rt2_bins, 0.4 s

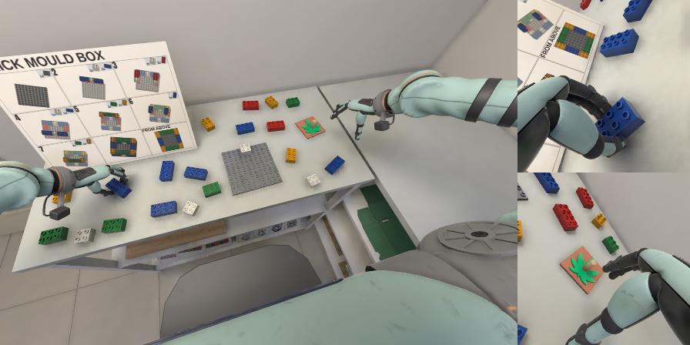R 453 -400 107, 0 0 -100, 96 29 0, 81, tips 13 -10 103, 20 89 104, 6 89 105. L 461 298 19, 0 0 -100, -70 71 0, 30, tips 13 -19 105, 20 -62 105, 5 -62 105. Base. Head -15 53. Camera 138 -20 529, 46 -16 -87, -26 -96 4

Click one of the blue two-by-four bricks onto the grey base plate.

0 128 128 128 128 128 128 0 128 128 128 128 128 128 128 128 128 127 128 136 128 128 128 217 130 111 122 127 135 126 128 136 125 128 128 128 128 128
